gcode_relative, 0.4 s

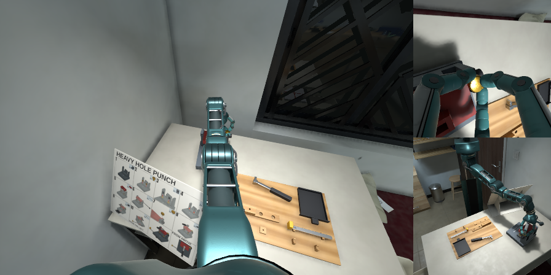R 683 303 154, 41 -38 -83, -29 -92 28, 14, tips 0 -19 152, 5 3 147, -18 10 152. Base. Head 34 46. Camera 97 45 742, 58 39 -71, 56 -83 0

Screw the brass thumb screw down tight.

G91 G1 X2.0 Y0.8 Z1.0 A0.2 B0.1 C16.6 S20.0
M100 (thumb) 0.0 -9.1 2.5
M100 (index) 5.1 3.0 2.5
M100 (middle) -8.1 4.6 3.3
